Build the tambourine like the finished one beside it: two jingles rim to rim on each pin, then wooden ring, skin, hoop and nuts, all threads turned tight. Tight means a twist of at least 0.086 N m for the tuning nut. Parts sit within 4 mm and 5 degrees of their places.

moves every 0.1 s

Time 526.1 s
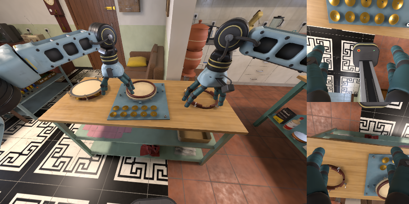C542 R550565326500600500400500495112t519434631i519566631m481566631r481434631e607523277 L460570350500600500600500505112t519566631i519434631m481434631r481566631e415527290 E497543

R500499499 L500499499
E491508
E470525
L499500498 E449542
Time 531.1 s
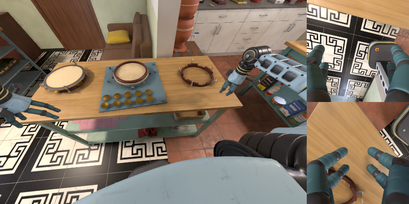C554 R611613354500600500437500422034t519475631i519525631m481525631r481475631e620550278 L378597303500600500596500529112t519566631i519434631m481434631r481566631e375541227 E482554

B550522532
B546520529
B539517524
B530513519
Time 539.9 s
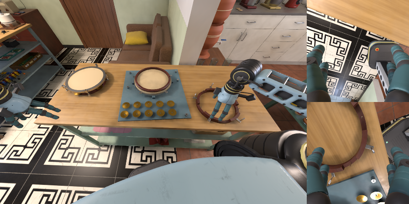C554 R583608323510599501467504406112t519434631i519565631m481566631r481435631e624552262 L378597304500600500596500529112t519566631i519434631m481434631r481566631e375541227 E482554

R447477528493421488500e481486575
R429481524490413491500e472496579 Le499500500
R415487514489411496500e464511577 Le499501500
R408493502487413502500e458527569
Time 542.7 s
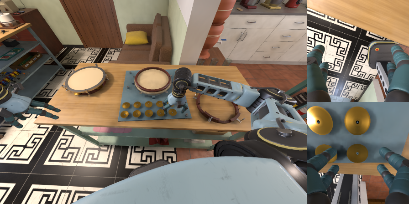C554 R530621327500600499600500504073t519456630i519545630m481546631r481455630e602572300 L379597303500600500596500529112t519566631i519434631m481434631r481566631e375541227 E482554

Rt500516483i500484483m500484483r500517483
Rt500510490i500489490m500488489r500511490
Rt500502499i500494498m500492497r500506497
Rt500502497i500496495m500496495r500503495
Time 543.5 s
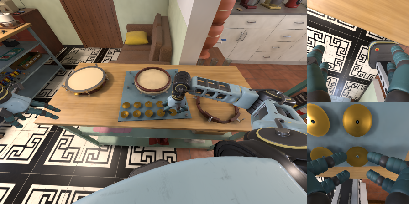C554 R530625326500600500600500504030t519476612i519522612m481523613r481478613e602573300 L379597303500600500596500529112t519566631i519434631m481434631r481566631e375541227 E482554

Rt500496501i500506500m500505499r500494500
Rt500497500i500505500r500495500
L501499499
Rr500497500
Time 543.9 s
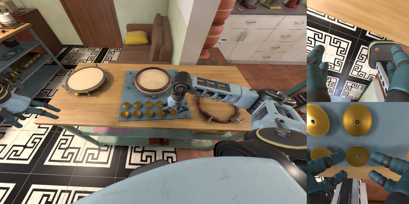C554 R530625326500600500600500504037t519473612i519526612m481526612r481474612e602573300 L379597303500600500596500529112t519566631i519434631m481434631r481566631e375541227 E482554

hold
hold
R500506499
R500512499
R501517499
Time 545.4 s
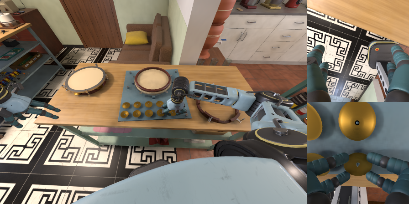C554 R531631326500600500600500504023t519481609i519520610m481521610r481480610e602574299 L379597303500600500596500529112t519566631i519434631m481434631r481566631e375541227 E482554

Rt500502499i500497498m500497498r500503498
Rt500503498i500495497m500494497r500505497
Rt500504497i500493496m500493496r500507496
hold
R502495499
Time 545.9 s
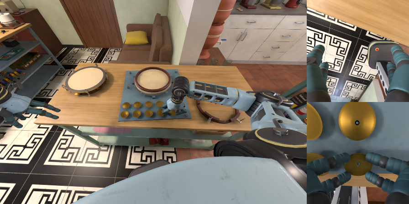C554 R531631326500600500600500504022t519481609i519519609m481520610r481480610e602574299 L379597303500600500596500529112t519566631i519434631m481434631r481566631e375541227 E482554

R504485499
R513472500500502501500
R526461501500504500500
R544460503500506500500
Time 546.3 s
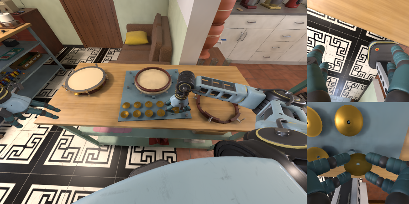C554 R535622326500600500600500501021t519482609i519519609m481520610r481480610e605570297 L379597303500600500596500529112t519566631i519434631m481434631r481566631e375541226 E482554

R562468505500508500500
R575480505500509500500
R584490504500509500500
R588496503500509500500
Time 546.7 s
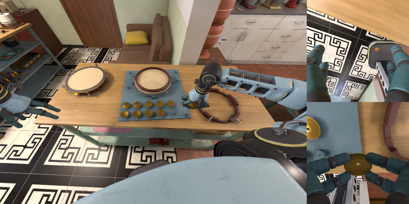C554 R559616328499600500600501492021t519482609i519519609m481520610r481480610e618553284 L379597303500600500596500529112t519566631i519434631m481434631r481566631e375541227 E482554

R590498503500509499500
R590498503500510499500e508449453
R591498503500510499500e503461460
R591498503500510499500e500472468
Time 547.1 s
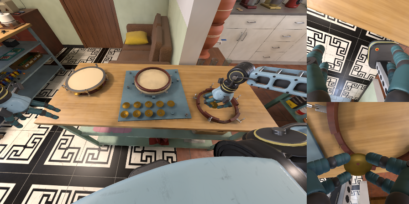C554 R588616329499600500598501481021t519482609i519519609m481520610r481480610e622534268 L379597303500600500596500529112t519566631i519434631m481434631r481566631e375541227 E482554

R592499503501510499500e499480475
R590502504501510499500e499489484
R587508504501509499500e500497493
R577517503500509499500e501505502
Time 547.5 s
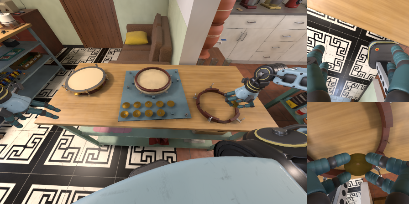C554 R617617330499600501596501471021t519482609i519519609m481520610r481480610e622529261 L379597303500600500596500529112t519566631i519434631m481434631r481566631e375541227 E482554

R563526502500508499500e502512509
R544526500
R524518500
R509509499
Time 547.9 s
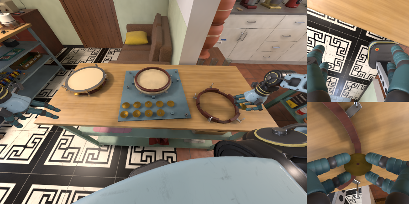C554 R631625331499600500594501465021t519482609i519519609m481520610r481480610e622533263 L379597303500600500596500529112t519566631i519434631m481434631r481566631e374541227 E482554

hold
hold
hold
hold
hold
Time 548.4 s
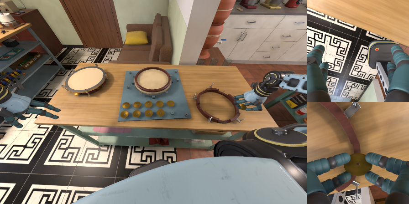C554 R631625331500600500594500465021t519482609i519519609m481520610r481480610e622533264 L379597303500600500596500529112t519566631i519434631m481434631r481566631e375541227 E482554

hold
R498499499
hold
R499499499500501500500
hold
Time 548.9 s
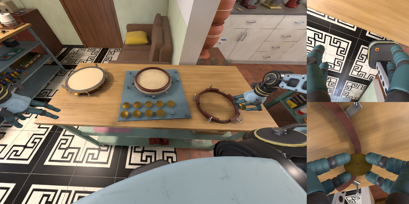C554 R630625331500600500594500465021t519482609i519519609m481520610r481480610e622533264 L379597303500600500596500529112t519566631i519434631m481434631r481566631e375541227 E482554

hold
hold
R500503500
R500507501
R500513501
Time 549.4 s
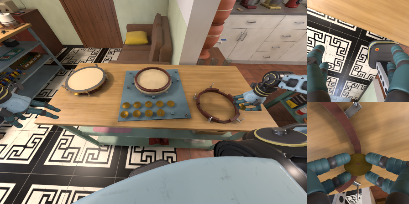C554 R631626331500600500593500464021t519482609i519519609m481520610r481480610e622534264 L379597303500600500596500529112t519566631i519434631m481434631r481566631e375541227 E482554

R500516500
R500518499
R500516499
R501511499
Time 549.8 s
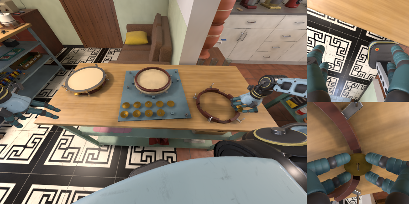C554 R631631331500600500593500464021t519482609i519519609m481520610r481480610e622536267 L379597303500600500596500529112t519566631i519434631m481434631r481566631e375541227 E482554

R500505499
hold
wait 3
Rt500504498
Rt500501500i500497499m500496498r500503498
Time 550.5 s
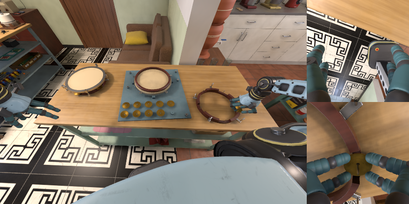C554 R631633331500600500593500464021t519482609i519519609m481520610r481480610e622536267 L379597303500600500596500529112t519566631i519434631m481434631r481566631e375541227 E482554

Rt500495502i500504501m500503501r500497501
Rt500491503i500508502m500507502r500492502
Rt500491503i500509503m500508502r500492502
hold
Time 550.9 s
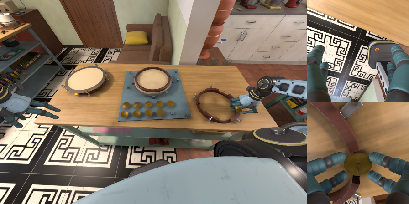C554 R631633331500600500593500464036t519473612i519526612m481526612r481474611e622536267 L379597303500600500596500529112t519566631i519434631m481434631r481566631e375541227 E482554

Ri500503501
hold
R500498499
R500493499
R499485499
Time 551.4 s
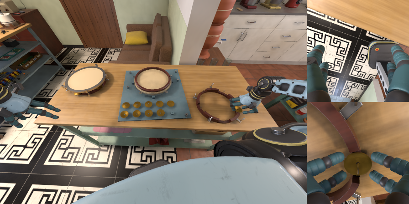C554 R631632331500600500593500464039t519472612i519528612m481528612r481473612e622536267 L379597303500600500596500529112t519566631i519434631m481434631r481566631e375541227 E482554

R494473500500499500500
R487462501500497500500
R471459502500495500500
R453463504500493500500
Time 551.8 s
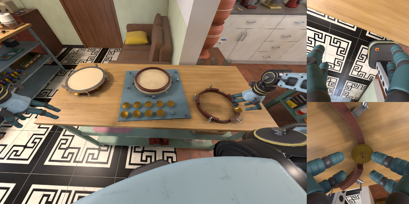C554 R628624332500600500594500466039t519472612i519528612m481528612r481473612e622532264 L379597303500600500596500529112t519566631i519434631m481434631r481566631e375541227 E482554

R435475506500492500500
R422486507500492500500e501509509
R415494508500491500500
R412497508500491501500
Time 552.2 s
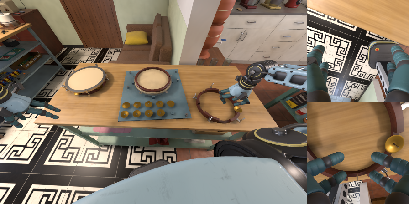C554 R604616334501600500597499475039t519472612i519528612m481528612r481473612e622533265 L379597303500600500596500529112t519566631i519434631m481434631r481566631e375541227 E482554

R412499508500491501500
R412500508500491501500
R412500508500491501500
R412499508500491501500
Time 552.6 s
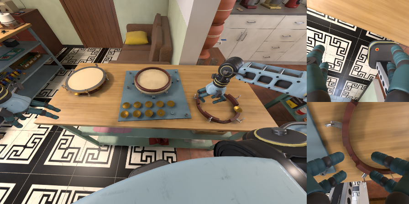C554 R576616338501600500599499486039t519472612i519528612m481528612r481473612e621546278 L379597303500600500596500529112t519566631i519434631m481434631r481566631e375541227 E482554

R412499508500491501500
R412501508500491500500
R416510508501491500500e450551551
R423520506501491500500
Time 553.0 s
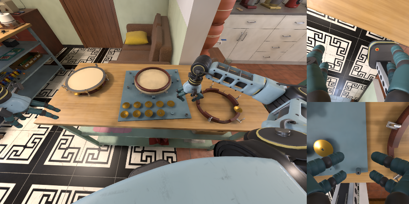C554 R548617341501600499600499496039t519472612i519528612m481528612r481473612e609565296 L379597303500600500596500529112t519566631i519434631m481434631r481566631e375541227 E482554

R439527504501492501500
R456529502501493501500
R474522501
hold
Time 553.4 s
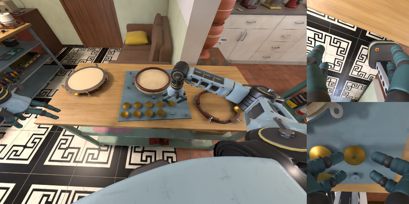C554 R531625343501600500600499504039t519472612i519528612m481528612r481473612e597574304 L379597303500600500596500529112t519566631i519434631m481434631r481566631e375541226 E482554

hold
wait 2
R501500499
hold
hold
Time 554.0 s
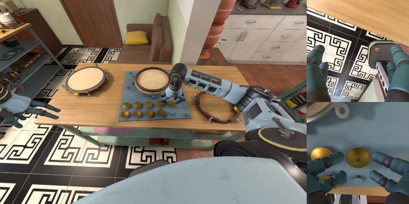C554 R530627343500600500600500504039t519472612i519528612m481528612r481473612e596575304 L379597303500600500596500529112t519566631i519434631m481434631r481566631e375541226 E482554

R502500499
hold
R502500499
hold
hold
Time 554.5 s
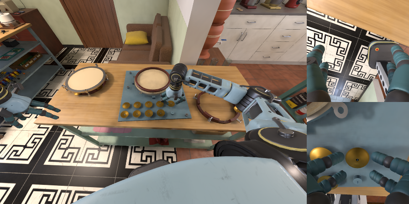C554 R530627343500600500600500504039t519472612i519528612m481528612r481473612e596575304 L379597303500600500596500529112t519566631i519434631m481434631r481566631e375541226 E482554

hold
R501505499
R501511498
R501516498499500500500
R501516498
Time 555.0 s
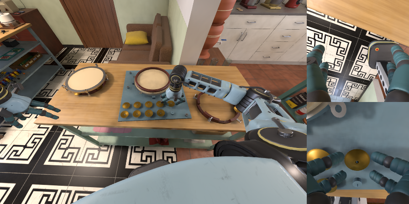C554 R530630343500600500600500504039t519472612i519528612m481528612r481473612e596575304 L379597303500600500596500529112t519566631i519434631m481434631r481566631e375541226 E482554

R501512498
hold
hold
hold
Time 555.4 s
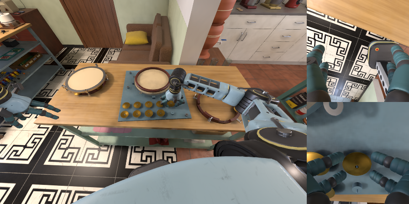C554 R530633342500600499600500504039t519472612i519528612m481528612r481473612e596576303 L379597303500600500596500529112t519566631i519434631m481434631r481566631e375541226 E482554

hold
Rt500509497i500491497m500491497r500509497
hold
Rt500508497i500492497m500491497r500509497
Rt500501499i500499499m500494499r500501499
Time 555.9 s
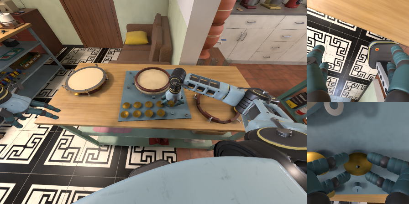C554 R530633342500600499600500504025t519480610i519521610m481520610r481480609e596576303 L379597303500600500596500529112t519566631i519434631m481434631r481566631e375541227 E482554

Rt500502499i500497498m500498499r500502499
Rt500504498i500495497m500496497r500505497
R501498500i500494497m500495497r500506497
R502493500
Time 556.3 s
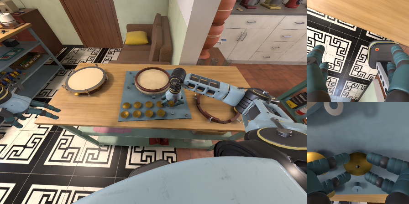C554 R530632342500600499600500504023t519481609i519520609m481519609r481480609e596576303 L379597303500600500596500529112t519566631i519434631m481434631r481566631e375541227 E482554

R506482499500501500500
R514467498500503500500
R528459496500505500500
R546459494500507500500
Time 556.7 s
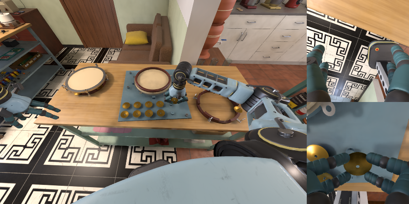C554 R534624342500600500600500502022t519481609i519520609m481519609r481480609e600573302 L379597303500600500596500529112t519566631i519434631m481434631r481566631e375541226 E482554

R563467493500508500500
R576480492500509500500
R584490491500509500500
R587496490499509500500
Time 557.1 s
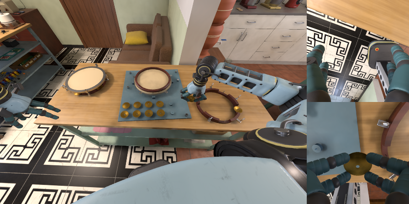C554 R559616339500600500600500491022t519481609i519520609m481519609r481480609e614559290 L379597303500600500596500529112t519566631i519434631m481434631r481566631e375541227 E482554

R588497490499509500500
R587498490500509499500
R588498490500509499500
R589498490500509499500e505460461
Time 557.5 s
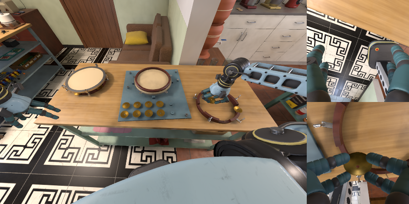C554 R588616336500600499598500481022t519481609i519520609m481519609r481480609e622540273 L379597303500600500596500529112t519566631i519434631m481434631r481566631e375541227 E482554

R590499490500510499500
R589500490500510500500
R584507490500509499500
R577517491500509499500
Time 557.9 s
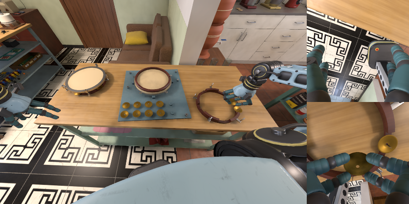C554 R616617333499600499596501471022t519481609i519520609m481519609r481480609e622531264 L379597303500600500596500529112t519566631i519434631m481434631r481566631e375541227 E482554

R563525492500508499500
R546527494500506499500
R528522496
R513514498
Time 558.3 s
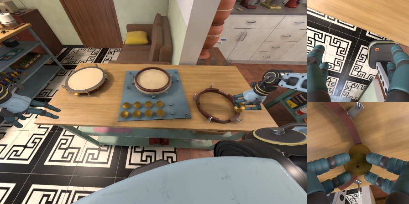C554 R630625331499600499594501465022t519481609i519520609m481519609r481480609e622533265 L379597303500600500596500529112t519566631i519434631m481434631r481566631e375541227 E482554

hold
hold
hold
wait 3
R498499499
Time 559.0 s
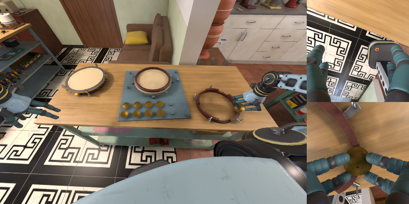C554 R631626331500600499594500465022t519481609i519520609m481519609r481480609e622533265 L379597303500600500596500529112t519566631i519434631m481434631r481566631e375541227 E482554

hold
hold
hold
hold
R499502498
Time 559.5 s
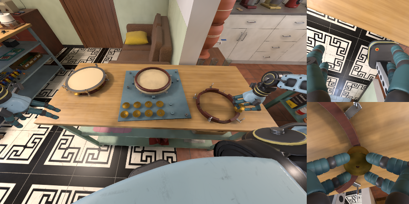C554 R631626331500600499594500465022t519481609i519520609m481519609r481480609e622533265 L379597303500600500596500529112t519566631i519434631m481434631r481566631e375541227 E482554

R499506497
R499510497
R499512497
R500512498
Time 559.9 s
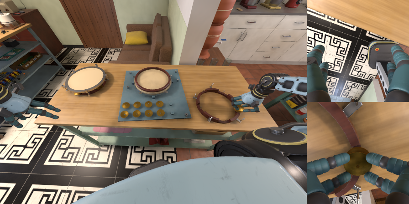C554 R630629331500600499594500465022t519481609i519520609m481519609r481480609e622534266 L379597303500600500596500529112t519566631i519434631m481434631r481566631e375541227 E482554

R500511498
R500507499
hold
hold
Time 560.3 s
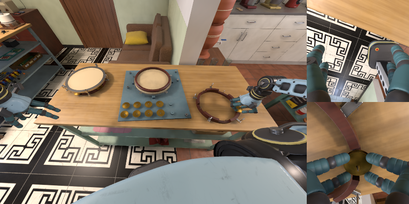C554 R630632330500600499594500465022t519481609i519520609m481519609r481480609e622535267 L379597303500600500596500529112t519566631i519434631m481434631r481566631e375541227 E482554

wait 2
Rt500501499i500497499m500499499r500503499
Rt500496502i500503502m500504502r500497502
Rt500492503i500508503m500509503r500493503
Rt500491503i500509503m500509503r500491503
Ri500506502r500494502
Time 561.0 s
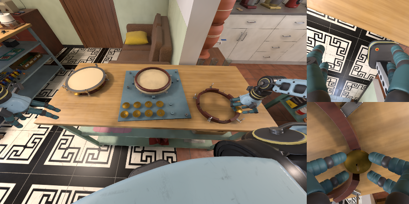C554 R630632330500600499594500465035t519474612i519525611m481525611r481475611e622535267 L379597303500600500596500529112t519566631i519434631m481434631r481566631e375541227 E482554

R500498499t500498501
R500493499r500499500
R499485499
R494473499
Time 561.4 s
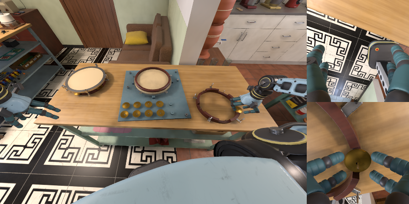C554 R630630330500600499594500465039t519472613i519528612m481528612r481472612e622534266 L379597303500600500596500529112t519566631i519434631m481434631r481566631e375541227 E482554

R486463498501499500500
R468461497500496500500t500500499e498484485
R450466496500494500500e498487487
R433477496500493500500e499494494
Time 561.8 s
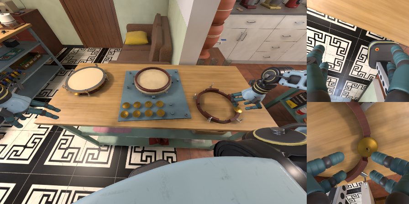C554 R622619330500600500595500467039t519472612i519528612m481528612r481472612e621529262 L379597303500600500596500529112t519566631i519434631m481434631r481566631e375541227 E482554

R422488495500492500500
R415495494500492501500
R411499494500492501500
R410500494500492501500
